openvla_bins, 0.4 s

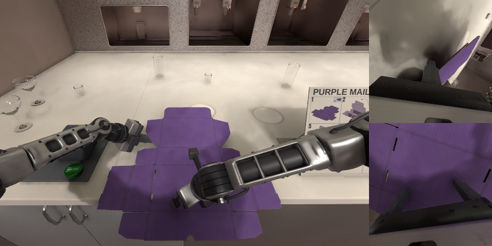R 21 215 523, -20 47 86, 85 -36 39, 110. L -141 68 693, 62 23 75, 46 -88 -11, 0. Base. Head -1 38. Camera 510, 0 -79 -62

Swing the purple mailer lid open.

128 128 128 121 128 128 255 133 120 114 112 147 90 0 128 128 128 128 128
